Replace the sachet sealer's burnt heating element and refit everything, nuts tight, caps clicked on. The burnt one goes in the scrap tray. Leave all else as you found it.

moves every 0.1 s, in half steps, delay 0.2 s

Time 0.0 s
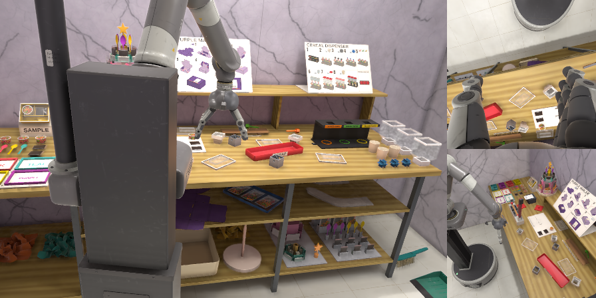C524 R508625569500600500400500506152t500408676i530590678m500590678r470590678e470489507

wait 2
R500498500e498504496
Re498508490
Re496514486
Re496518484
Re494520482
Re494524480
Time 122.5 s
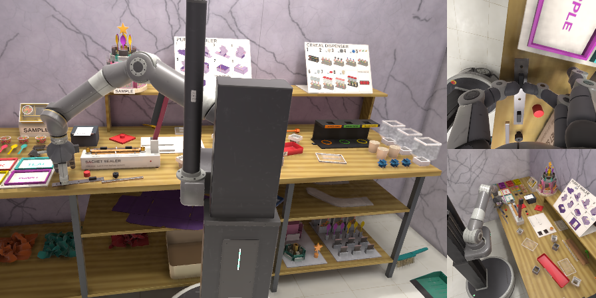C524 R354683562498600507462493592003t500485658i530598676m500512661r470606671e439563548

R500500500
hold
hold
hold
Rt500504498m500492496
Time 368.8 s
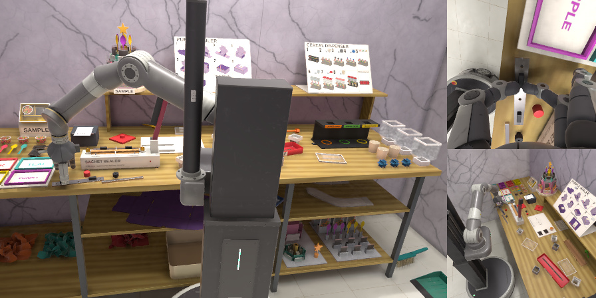C524 R354681562497600506462493592003t500485659i530607671m500512660r470604672e437559534

R509398511500502500500t500510494i500499500r500496502
R518390522r500497501
R532398542500506498500i500497501
R546418561500508498500i500495503
R558456581500510498500i500494503
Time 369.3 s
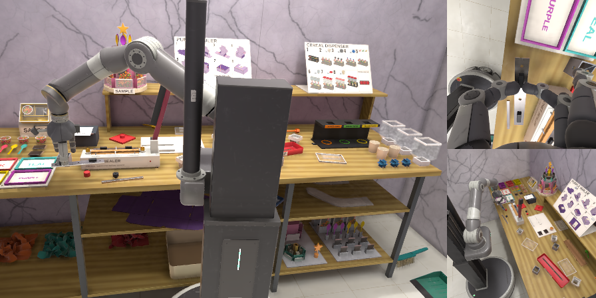C524 R356659564497600506463493593003t500485659i530606671m500511660r470596676e444548534

R566492594500512498500i500494503
R570518596500514500500
R568528592500512500500i500496502e517494532
R558534577500510498500
R544540559500508498500
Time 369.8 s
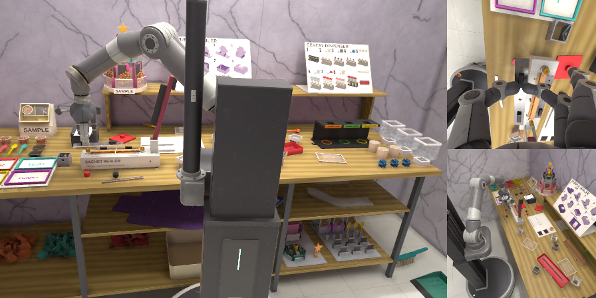C524 R372650587498600507473493596003t500485659i530599675m500511660r470595676e453538542

R524540535
R509532511
R502516498
hold
R500498500
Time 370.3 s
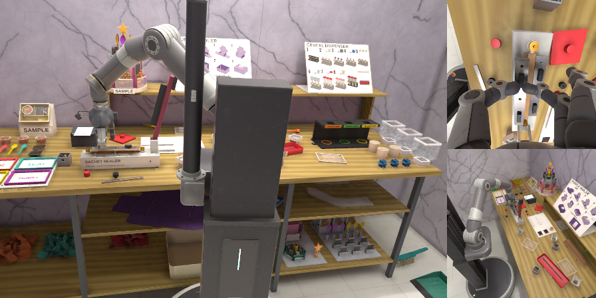C524 R382660600499600506478493597003t500485659i530596676m500511660r470595676e454541548

hold
hold
hold
hold
R500498500
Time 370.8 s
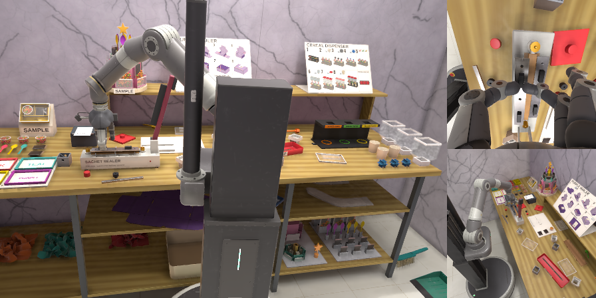C524 R382660600499600507478493597003t500485659i530596676m500511660r470595676e453541548

R498498498
hold
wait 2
R500500498498502500500
R498502498496502500500
R498504500
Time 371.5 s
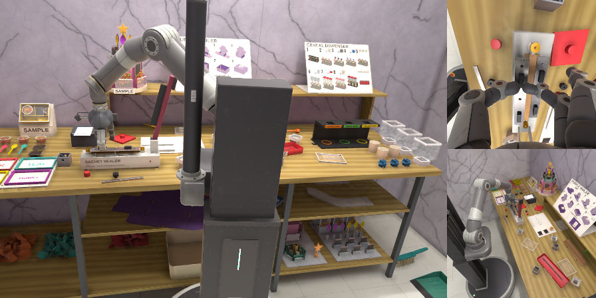C524 R382660600499600507478493597003t500485659i530596676m500511660r470595676e453541548

R500506500
R502510498
R502512498
R500514500
R500514500
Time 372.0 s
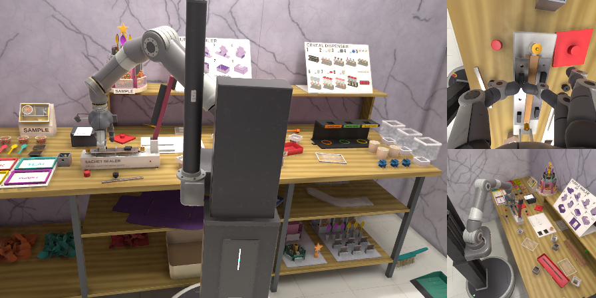C524 R381662600499600505479495598003t500485659i530596676m500511660r470595676e453542549

R500510500
R500504500
R500502498
hold
hold
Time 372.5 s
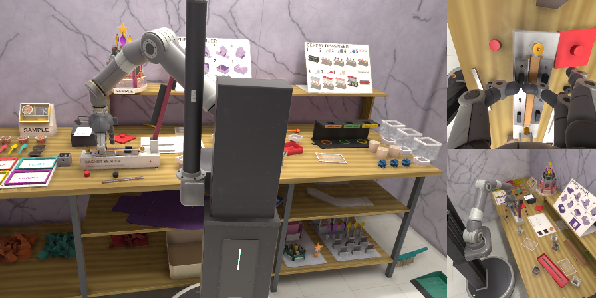C524 R381665600499600505479495598003t500485659i530596676m500511660r470595676e452543549

R500502500
R500504500
hold
hold
Rt500508495i500499500m500489494
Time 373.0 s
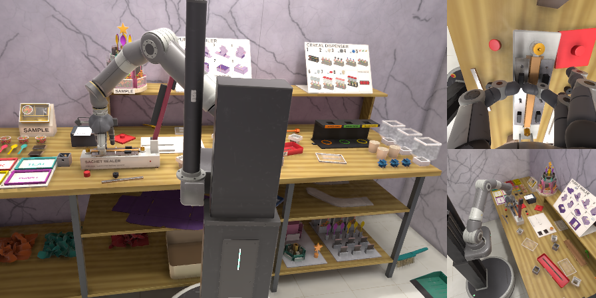C524 R381666600499600505479495598003t500485659i530596676m500512660r470595676e452544549

Rt500503498m500496498
Rt500499500i500501500m500501500
Rt500498500i500501500m500502500
Rt500496500m500504500
R500500500t500495500m500505500
R502500502t500489500i500514492m500512500r500514493
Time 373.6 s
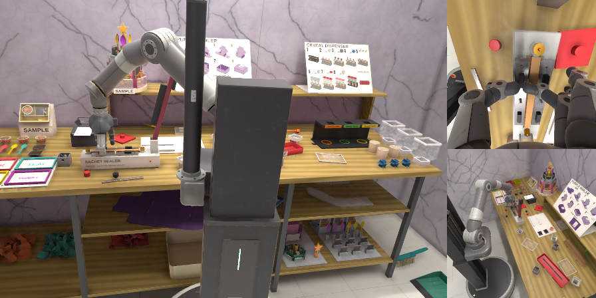C524 R381666599499600505479495598006t500484659i530596676m500513661r470595676e452544549

Ri500520487r500517491
Rt500494499i500520487r500517490
Ri500515489m500502499r500516489
Ri500510493r500513490
Ri500506495r500509493
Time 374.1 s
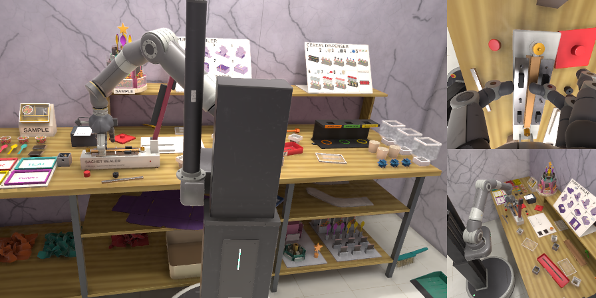C524 R381666600499600505479495598028t500474658i530617664m500525661r470613666e452544550

R500498500
R500488500r500502498
R500476500i500502498
R500462500
R502450502500498498500i500503497
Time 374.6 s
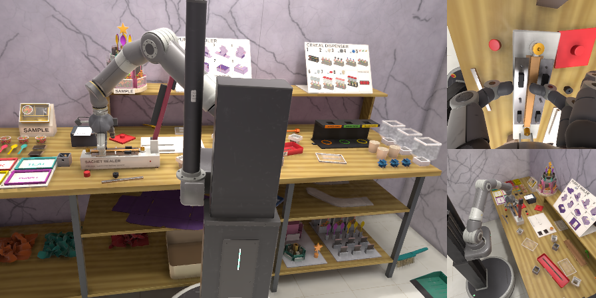C524 R381665600499600505479495598028t500473658i530623659m500525660r470624658e452543549

R502432514500494498500
R504424533500488500500
R511464566500476502500
R514516590500468502500
R514556596500468500500
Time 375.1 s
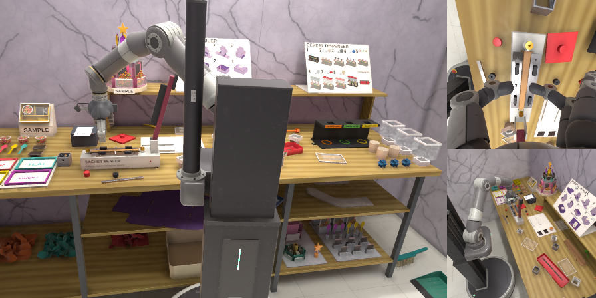C524 R382648605498600506472494596028t500473658i530622659m500525660r470624657e457539552

R513572588502468500500
R515576584504470502500
R513574582504472504500
R512568576502474502500
R511558564502478502500
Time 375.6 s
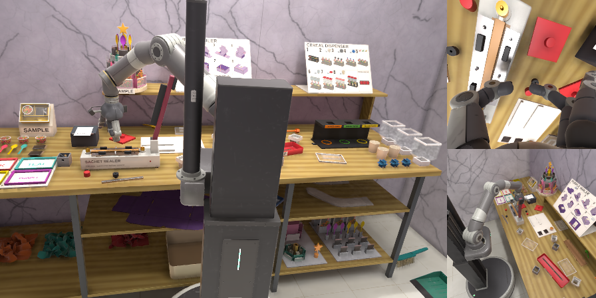C524 R385662628497600506446493584028t500473658i530622659m500525660r470624657e456550566

R507542545502484502500
R505524527502490502500
R501510512
hold
hold
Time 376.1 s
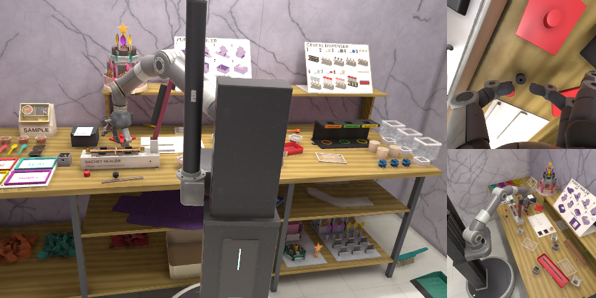C524 R388676643494600506431492572028t500473658i530622659m500525660r470624657e457564578

hold
hold
hold
R500512498
R502524498
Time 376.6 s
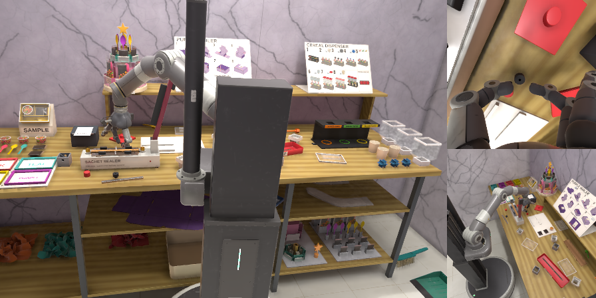C524 R388676643494600506431491572028t500473658i530622659m500525660r470624657e457564578

R502528500502498500500
R500524502
R500514500500500500500
hold
hold
